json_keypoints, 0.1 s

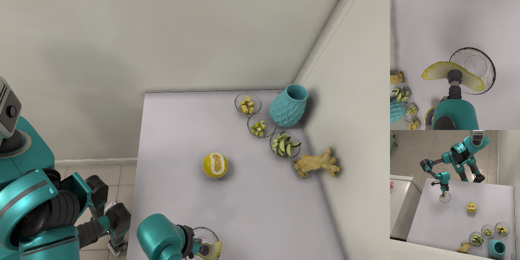R 263 -496 98, 29 -48 -83, -87 22 -44, 0. Camera 233 -491 737, 37 35 -86, 69 -73 0
{"arm": {"points": [227.5, -439.0, 197.9, 271.5, -498.4, 102.8, 254.1, -493.9, 94.0]}}

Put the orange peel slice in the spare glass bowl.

{"arm": {"points": [229.6, -439.9, 188.0, 273.6, -499.1, 92.8, 256.2, -494.7, 84.0]}}
